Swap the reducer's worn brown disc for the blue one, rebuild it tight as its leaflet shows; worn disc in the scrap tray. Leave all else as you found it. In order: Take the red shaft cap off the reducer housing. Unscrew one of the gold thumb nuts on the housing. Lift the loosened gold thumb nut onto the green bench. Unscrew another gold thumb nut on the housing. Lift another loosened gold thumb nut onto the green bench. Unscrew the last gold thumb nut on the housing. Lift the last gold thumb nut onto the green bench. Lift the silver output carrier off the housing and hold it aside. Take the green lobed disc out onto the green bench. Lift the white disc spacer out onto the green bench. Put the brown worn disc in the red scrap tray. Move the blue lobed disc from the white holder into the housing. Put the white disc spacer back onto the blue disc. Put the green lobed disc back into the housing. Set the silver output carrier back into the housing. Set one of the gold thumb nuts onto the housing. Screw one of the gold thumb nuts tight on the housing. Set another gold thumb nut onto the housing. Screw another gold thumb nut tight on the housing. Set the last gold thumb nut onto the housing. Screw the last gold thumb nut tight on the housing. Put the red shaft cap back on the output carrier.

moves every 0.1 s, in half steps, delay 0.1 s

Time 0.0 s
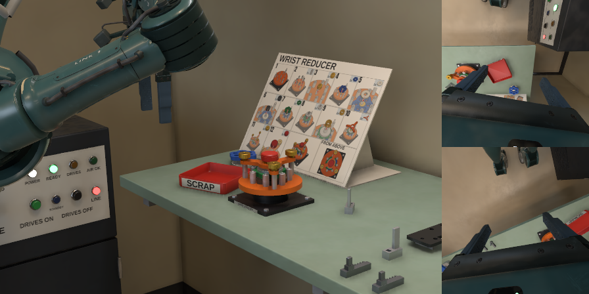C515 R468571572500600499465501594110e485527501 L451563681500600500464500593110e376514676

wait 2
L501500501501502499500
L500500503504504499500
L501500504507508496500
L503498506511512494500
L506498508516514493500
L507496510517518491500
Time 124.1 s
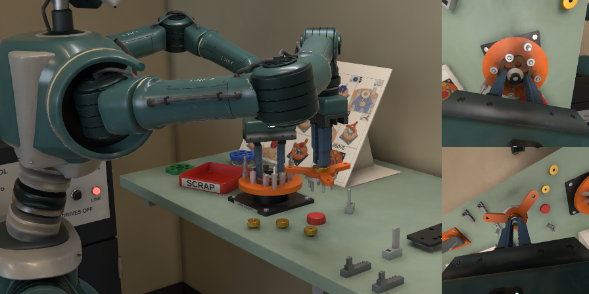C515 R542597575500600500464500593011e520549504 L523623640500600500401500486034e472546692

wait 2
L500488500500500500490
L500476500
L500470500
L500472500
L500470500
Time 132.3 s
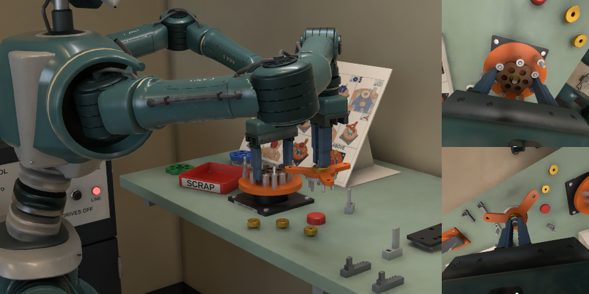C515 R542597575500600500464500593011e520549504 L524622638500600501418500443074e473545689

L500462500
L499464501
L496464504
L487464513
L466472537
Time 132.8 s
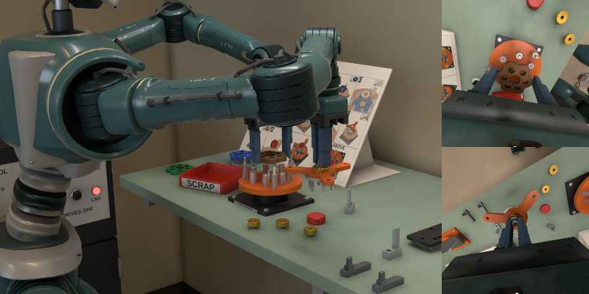C515 R542597575500600500464500593011e520549504 L524612639500600501418500443074e472540690

L446482562e442480558
L434494578
L431496581
L430500582
L430502582
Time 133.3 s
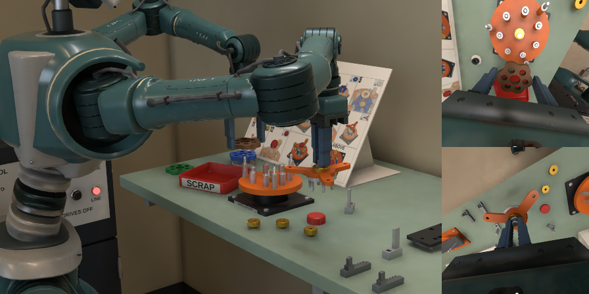C515 R542597575500600500464500593011e520549504 L509609656501600500418501443074e457537704

L430516579
L435532574
L452560557e441526531
L470578535
L487574516
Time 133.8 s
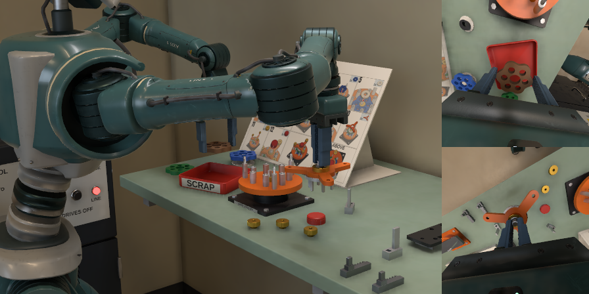C515 R542597575500600500464500593011e520549504 L494618675500600500418500443074e435542717

L496554504
L500528500
L500508500
hold
hold
hold
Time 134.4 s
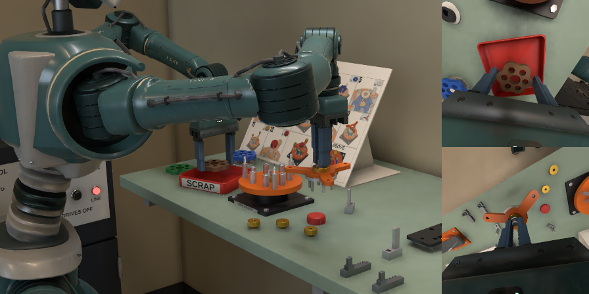C515 R542597575500600500464500593011e520549504 L493627676500600501418500443074e436547718

L500502503
L501504504
L500514503
L500524500
L500530500
L500530500
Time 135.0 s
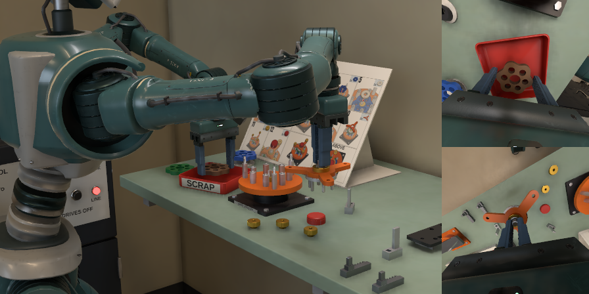C515 R542597575500600500464500593011e520549504 L493631676500600501418500443074e436548718

L500528500499500499500
L499526501
L499516501
hold
hold
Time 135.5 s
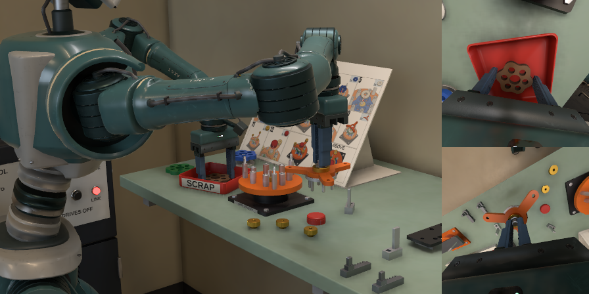C515 R542597575500600500464500593011e520549504 L493637676500600500418500443074e437552718

L500500500500500500510
L500500500500500500508
hold
hold
L500488500
L500468500
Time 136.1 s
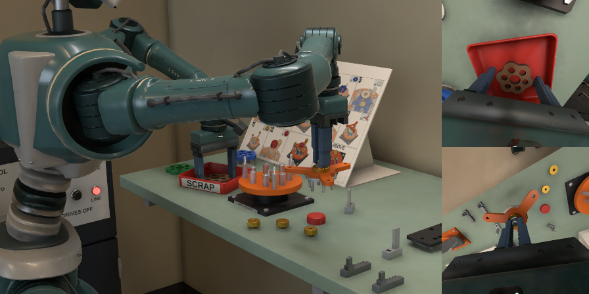C515 R542597575500600500464500593011e520549504 L493637676500600500418500443082e437552718

L500444500e489472500
L500424500
L504412510
L511408528
L524426552500500500503
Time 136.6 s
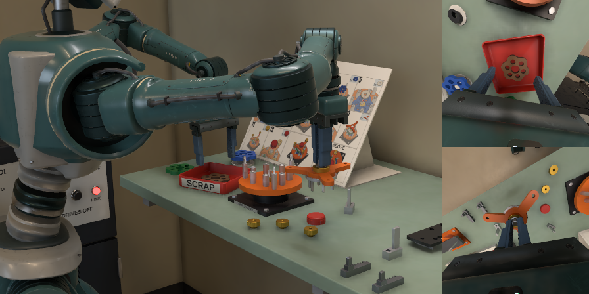C515 R542597575500600500464500593011e520549504 L493622677501600500418501443082e433545719

L536454578
L543480593
L547494600e507502499
L548506599e518502496
L547516597
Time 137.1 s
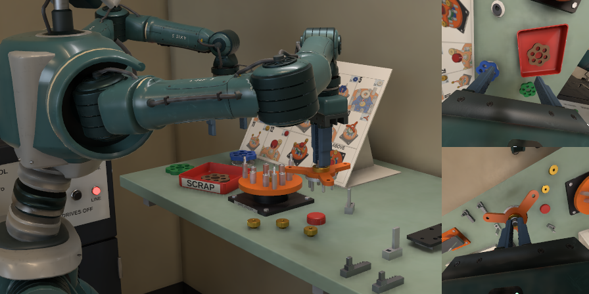C515 R542597575500600500464500593011e520549504 L502610697500600500418500443085e431543719

L538540583
L527572558
L514582531
L506570511
L503546503
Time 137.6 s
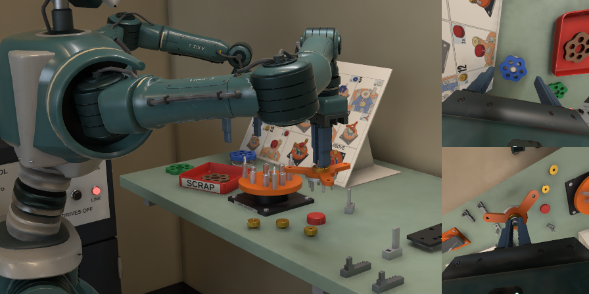C515 R542597575500600500464500593011e520548504 L511623715500600500418500443085e437549718

L500522500
hold
hold
hold
hold
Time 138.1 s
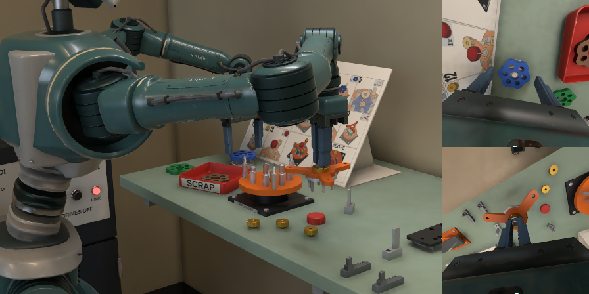C515 R542597575500600500464500593011e520548504 L511629715500600500418500443085e438552718

L500502500
L500504503
L500510503
L500516500
L499520499
L500518500
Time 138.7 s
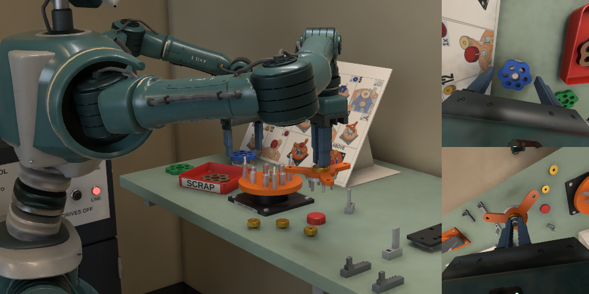C515 R542597575500600500464500593011e520548504 L511631715500600500418500443085e439553718

L500510500
L500504500
hold
L500500500500500500483
hold
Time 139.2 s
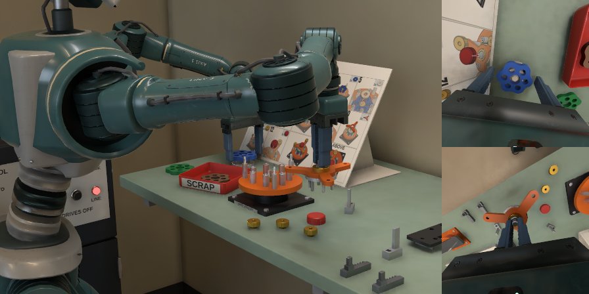C515 R542597575500600500464500593011e520548504 L511633715500600500418500443084e439554718

hold
hold
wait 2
L500478500500500500490
L499454499
L501426490e493462499
